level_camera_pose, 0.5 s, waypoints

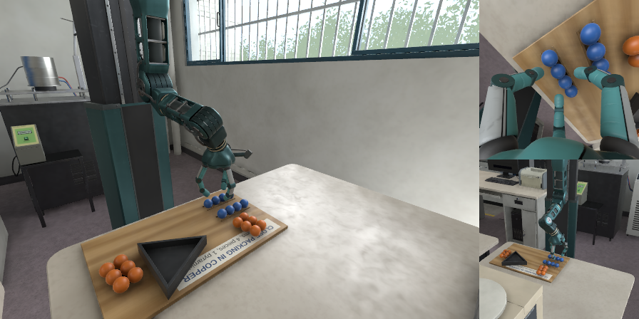R -60 347 634, -1 100 0, -32 0 -95, 57, tips 0 -37 152, 32 18 152, -32 19 152. Base. Camera 396, 0 35 94, 100 -1 0
R485587409499600500468500405057t500500500i500500500m500500500 B500500500

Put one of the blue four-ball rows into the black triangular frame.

R485591408500600500468500405046t500506500i495497500m505497500
